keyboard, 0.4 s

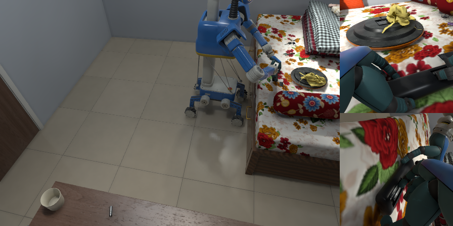R 845 1408 1674, 50 86 -6, 15 -1 99, 40, tips 15 11 114, 14 87 115, 6 44 74. L 877 1414 1789, -17 79 -59, -96 0 27, 27, tips 18 -17 124, 17 -73 125, 6 -45 63. Base. Camera 1429, -5 73 68, 100 6 0

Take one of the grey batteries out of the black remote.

R> a2 r3 s6 x15 index 1 -2 -1 L> x15 thumb 2 0 0
